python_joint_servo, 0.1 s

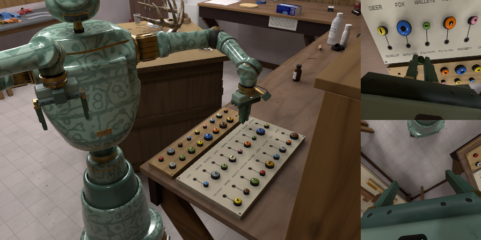R joints 116 38 -85 127 -105 116 -129, 324 -126 236, 0 0 -100, 0 100 0, 110. L joints 113 91 -116 103 -122 99 -14, 361 519 63, 0 -1 -100, 7 -100 1, 15. Torso joints 376. Base. Camera 1139 -138 699, -76 36 -54, 45 89 -3
right.servo_j([2.020, 0.671, -1.480, 2.214, -1.830, 2.022, -2.243])
right.gripper.move(0.110)
left.servo_j([1.971, 1.587, -2.019, 1.801, -2.126, 1.727, -0.241])
left.gripper.move(0.015)
torso.move(0.376)
base.move(0.000, 0.000, 0.000)

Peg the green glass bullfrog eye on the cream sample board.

left.servo_j([1.948, 1.531, -2.018, 1.766, -2.093, 1.690, -0.044])
left.gripper.move(0.000)
